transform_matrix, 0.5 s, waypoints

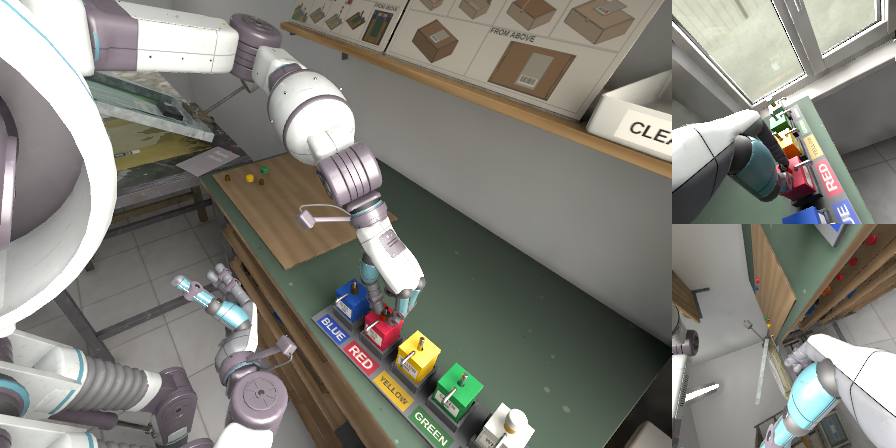R 222 26 907, -29 82 49, 51 57 -64, 119, tips 21 -14 152, 30 130 154, 6 130 154. L 470 -204 888, 1 -3 -100, -21 98 -4, 1, tips 21 -42 153, 24 -72 155, 9 -56 79. Base. Camera 171 -463 1395, 45 63 -63, 83 -56 3
right matrix: 0.807 0.512 -0.294 0.222 -0.065 0.572 0.818 0.026 0.587 -0.641 0.495 0.907; gripper: 0.119; thumb: 0.021 -0.014 0.152; index: 0.030 0.130 0.154; middle: 0.006 0.130 0.154
left matrix: -0.978 -0.207 0.008 0.470 -0.207 0.978 -0.035 -0.204 0.000 -0.035 -0.999 0.888; gripper: 0.001; thumb: 0.021 -0.042 0.153; index: 0.024 -0.072 0.155; middle: 0.009 -0.056 0.079
base: 0.000 0.000 0.000

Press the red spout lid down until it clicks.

right matrix: 0.808 0.511 -0.294 0.224 -0.065 0.573 0.817 0.025 0.586 -0.641 0.496 0.907; middle: 0.006 0.130 0.155
left matrix: -0.978 -0.210 0.007 0.470 -0.210 0.977 -0.022 -0.204 -0.003 -0.023 -1.000 0.886; gripper: 0.000; thumb: 0.023 -0.050 0.151; index: 0.025 -0.064 0.152
